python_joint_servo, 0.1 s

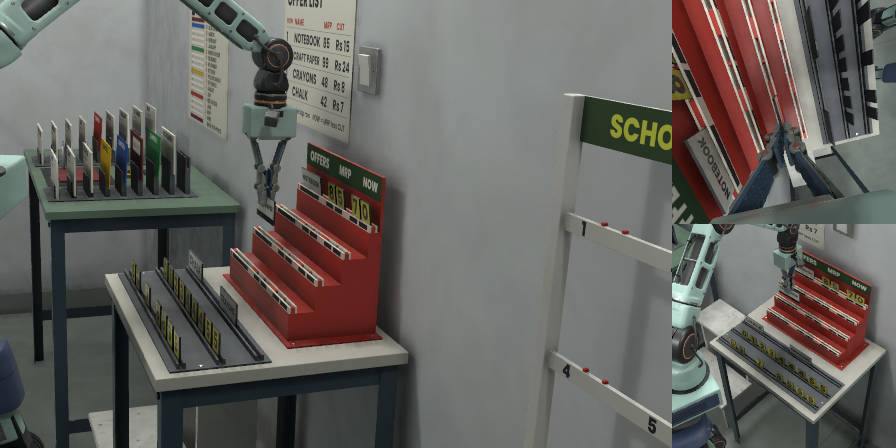R joints -37 46 -15 82 13 55 -88, 543 264 184, -1 -1 -100, -96 -29 1, 3. Torso joints 433. Base. Camera 509 -1495 572, 10 97 -24, 99 -9 5
arm.servo_j([-0.649, 0.799, -0.266, 1.425, 0.227, 0.960, -1.539])
arm.gripper.move(0.003)
torso.move(0.433)
base.move(0.000, 0.000, 0.000)

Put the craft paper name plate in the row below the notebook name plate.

arm.servo_j([-0.646, 0.870, -0.290, 1.237, 0.248, 1.075, -1.531])
arm.gripper.move(0.000)
